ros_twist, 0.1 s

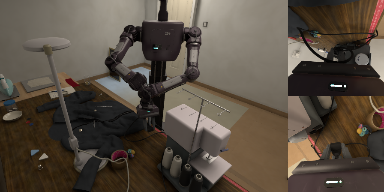R 613 -71 117, 28 14 -95, 30 -95 -5, 35. L 571 -83 104, 77 14 -62, -29 95 -14, 12. Camera 1312 -90 724, -87 -2 -50, -4 100 2

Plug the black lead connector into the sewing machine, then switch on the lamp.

right_twist: {linear: {x: 0.000, y: 0.000, z: 0.000}, angular: {x: 0.00, y: 0.00, z: 0.00}}
right_gripper: {position: 0.060}
left_twist: {linear: {x: -0.001, y: 0.004, z: 0.001}, angular: {x: 0.00, y: 0.00, z: 0.00}}
left_gripper: {position: 0.000}
